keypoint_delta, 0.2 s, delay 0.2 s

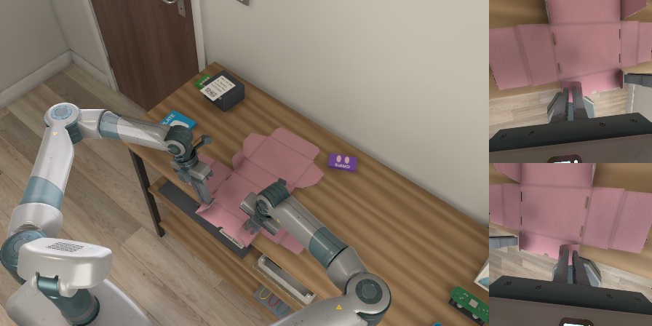R 10 1312 696, -23 96 17, 77 28 -57, 10. L -139 1313 807, 23 96 -17, 77 -29 -57, 10. Base. Camera 1362, -1 81 59, 100 1 0

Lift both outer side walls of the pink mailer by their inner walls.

R588472512504511495572506446 L485472587494511504428506553 B500500500
